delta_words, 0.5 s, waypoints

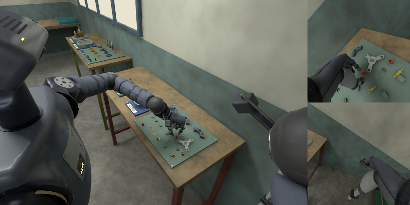R 239 316 142, 0 100 0, 95 0 30, 96, tips 15 -12 123, 21 106 124, 4 106 125, -13 107 122, -28 104 102. L 111 637 597, 0 100 0, -95 0 -31, 11, tips 15 -28 124, 15 -65 126, 6 -44 75, -10 -40 66, -22 -39 60. Base. Camera 672, 0 60 80, 100 0 0

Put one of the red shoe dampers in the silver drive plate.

R right 0 L right 4 down 17 near 1 tipaway 0 open 1t499500500i500499500m500500500r500500500l501500500 B500500500
